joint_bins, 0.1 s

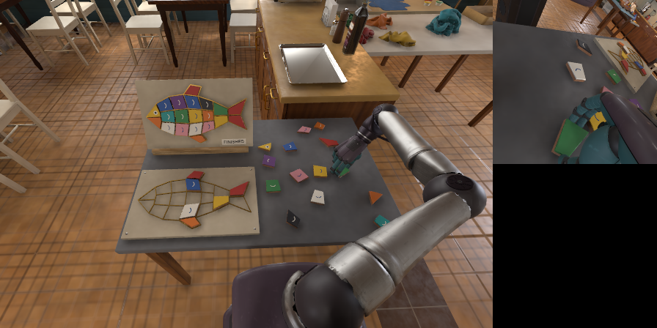R joints 61 82 72 57 -43 101 -124, 508 -246 22, 1 0 -100, -48 88 0, 47, tips 15 15 124, 23 77 125, 6 78 125, -10 40 63, -21 40 57. Torso joints 625. Base. Head -3 52. Camera 18 148 704, 62 -3 -79, -5 -100 0

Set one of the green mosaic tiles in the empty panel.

130 124 130 138 132 124 137 86 128 128 128 128 128 128 128 128 128 128 128 128 128 128 127 128 128 128 128 128 128
